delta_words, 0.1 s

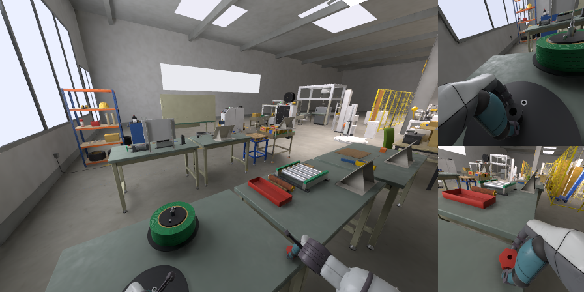R 366 713 525, -24 91 33, 82 0 57, 28, tips 21 24 153, 22 91 154, 9 54 90. L -257 707 331, 12 95 27, 91 0 -41, 41, tips 21 -27 153, 30 -89 155, 6 -88 154. Base. Camera 738, 0 30 95, 100 0 0

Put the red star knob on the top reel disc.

R right 0 close 15t502527494i504472493m500500496 L right 0 close 18t502473493i500520495m500506498 B500500500
